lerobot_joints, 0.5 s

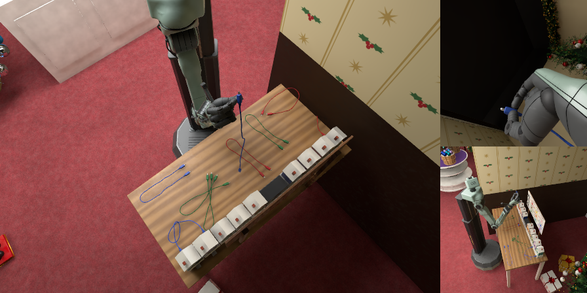R joints -18 17 141 39 -16 67, 473 212 762, 3 76 65, 76 -44 47, 0, tips 22 41 129, 24 68 131, 8 54 76, -13 52 67. Torso joints 708. Base. Camera 920 181 1485, -38 -3 -92, 1 100 -4
{"j1.pos": -18.4, "j2.pos": 16.6, "j3.pos": 140.5, "j4.pos": 39.1, "j5.pos": -15.6, "j6.pos": 67.0, "grip.pos": 0, "thumb_x.pos": 21.7, "thumb_y.pos": 41.3, "thumb_z.pos": 129.1, "index_x.pos": 24.4, "index_y.pos": 67.8, "index_z.pos": 131.2, "middle_x.pos": 8.1, "middle_y.pos": 54.0, "middle_z.pos": 75.7, "ring_x.pos": -13.4, "ring_y.pos": 52.1, "ring_z.pos": 66.9, "t1.pos": 708.3, "forward.pos": 0.0, "left.pos": 0.0, "turn_left.pos": 0.0}

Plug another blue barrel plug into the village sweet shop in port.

{"j1.pos": -5.9, "j2.pos": 13.0, "j3.pos": 138.6, "j4.pos": 67.5, "j5.pos": -16.7, "j6.pos": 41.3, "grip.pos": 0, "thumb_x.pos": 22.8, "thumb_y.pos": 50.0, "thumb_z.pos": 124.5, "index_x.pos": 25.5, "index_y.pos": 59.5, "index_z.pos": 126.8, "middle_x.pos": 8.1, "middle_y.pos": 54.0, "middle_z.pos": 75.8, "ring_x.pos": -13.4, "ring_y.pos": 51.4, "ring_z.pos": 67.3, "t1.pos": 708.3, "forward.pos": 0.1, "left.pos": 0.0, "turn_left.pos": 0.0}
